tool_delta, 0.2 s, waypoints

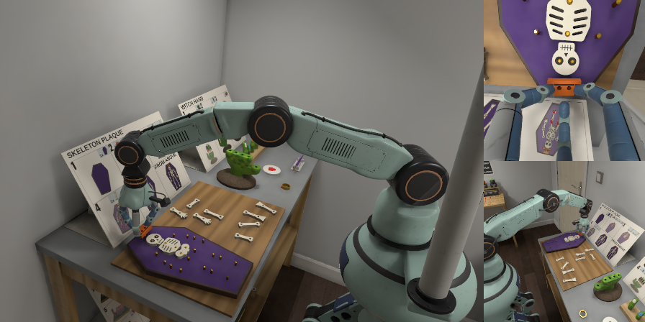R -230 633 731, 1 100 0, -75 1 -66, 29, tips 0 -26 146, 21 13 146, -15 9 144. Base. Camera 695, 5 47 88, 99 -11 0

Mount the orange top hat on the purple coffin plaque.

R500500505500499506485t500505498i495493497m500500500 B500500500
